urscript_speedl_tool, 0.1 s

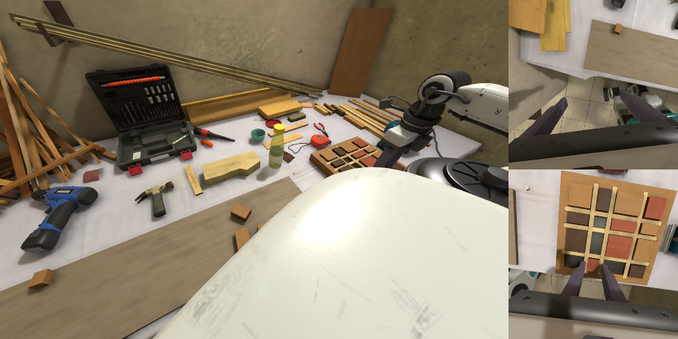R 397 392 374, 0 100 1, 89 0 45, 38. L -415 236 -145, 0 100 0, 68 0 73, 128. Base. Camera 461, 0 71 70, 100 0 0

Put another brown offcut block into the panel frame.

speedl(in_tool([0.011, -0.062, -0.041, 0.00, 0.00, -0.09]), a=5) # right
rq_move(181) # right
speedl(in_tool([0.000, 0.000, 0.000, 0.00, 0.00, 0.00]), a=5) # left
rq_move(0) # left
set_base([0.000, 0.000, 0.00])
